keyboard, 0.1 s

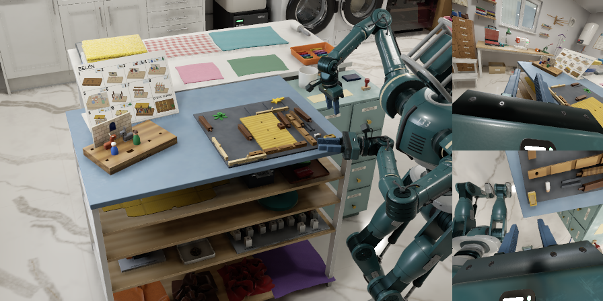R 439 1035 1876, 23 97 11, -40 0 92, 40. L 328 967 1501, -100 -1 7, 7 1 100, 30. Base. Camera 1225, 0 55 83, 100 0 0

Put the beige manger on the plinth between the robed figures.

B -3 0 0.0
